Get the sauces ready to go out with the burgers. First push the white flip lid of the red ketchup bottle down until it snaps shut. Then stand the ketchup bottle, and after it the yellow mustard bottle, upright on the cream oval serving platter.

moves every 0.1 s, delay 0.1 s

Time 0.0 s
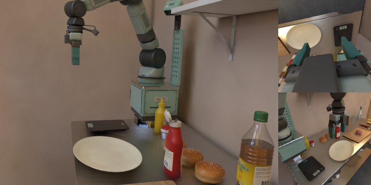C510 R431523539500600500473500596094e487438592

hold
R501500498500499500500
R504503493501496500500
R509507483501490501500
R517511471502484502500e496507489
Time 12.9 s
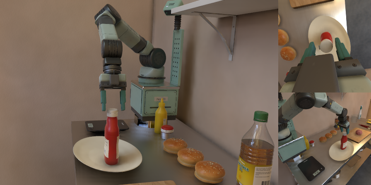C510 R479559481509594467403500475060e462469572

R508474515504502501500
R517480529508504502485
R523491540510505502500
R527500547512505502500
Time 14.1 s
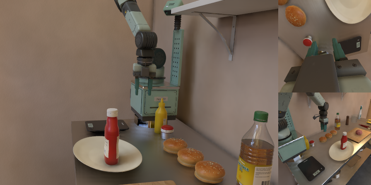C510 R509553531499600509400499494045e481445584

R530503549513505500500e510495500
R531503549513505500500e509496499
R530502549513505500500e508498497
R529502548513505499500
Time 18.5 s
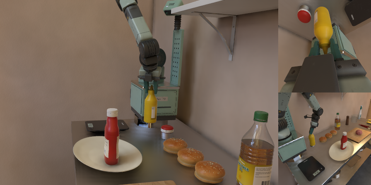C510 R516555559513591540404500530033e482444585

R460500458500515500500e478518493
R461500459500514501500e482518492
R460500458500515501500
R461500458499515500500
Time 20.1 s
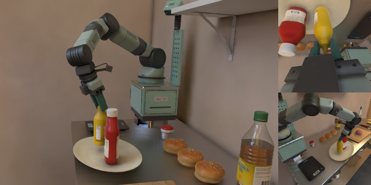C510 R466565506534591524442500581033e461480565

R500506500
R500514500
R501516500
R500513500
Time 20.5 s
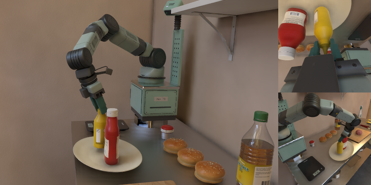C510 R466568506534591524442500581033e461481565

R500510500
R500508500
R500504500
hold
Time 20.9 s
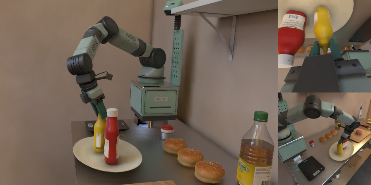C510 R466573506534591524442500581033e460484564

hold
R500500500500500500524
hold
hold
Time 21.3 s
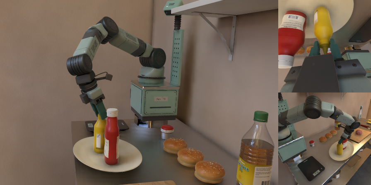C510 R466573506534591524442500581037e460484564

hold
hold
hold
R499498500
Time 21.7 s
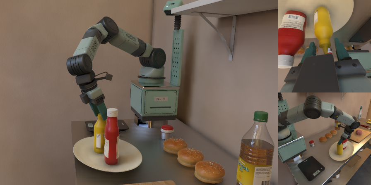C510 R466573506534591524442500581057e460484564

R498487499
R496474497
R495463495
R494457495500500500537
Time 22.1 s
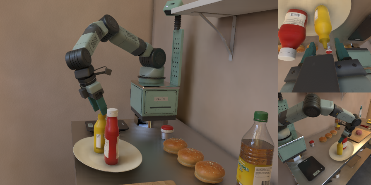C510 R465566505534591524442500581057e461482564

R493451496
R494449496
R495455496e505491501
R496465497
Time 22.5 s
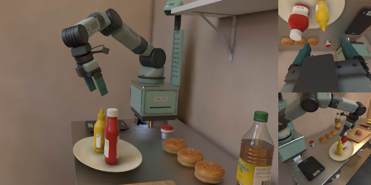C510 R462545503534591524442500581094e464475565

R498480499
hold
hold
hold
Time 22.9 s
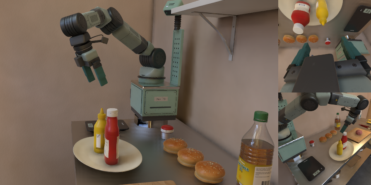C510 R461538503534591524442500581094e465473566

hold
hold
R499501500
hold
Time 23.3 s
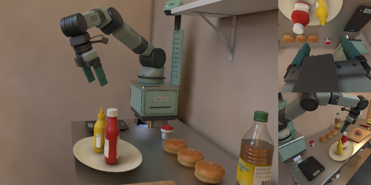C510 R461538503534591524442500581094e465473566

hold
hold
hold
hold
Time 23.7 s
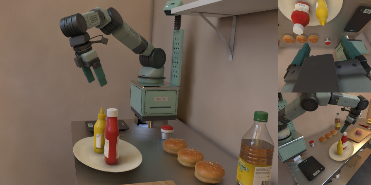C510 R461538503534591524442500581094e465473565

hold
hold
hold
hold
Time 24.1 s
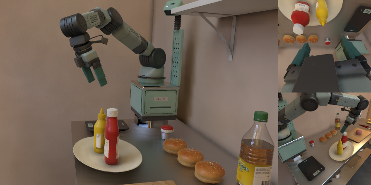C510 R461538503534591524442500581094e465473565

hold
hold
hold
hold
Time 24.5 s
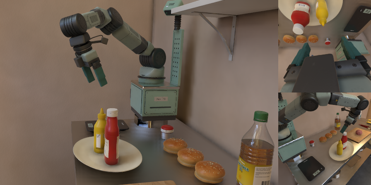C510 R461538503534591524442500581094e465473565

hold
hold
hold
hold
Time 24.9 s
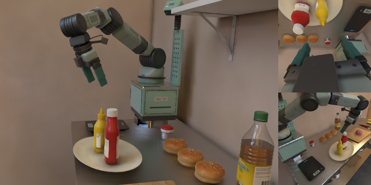C510 R461538503534591524442500581094e465473565

done
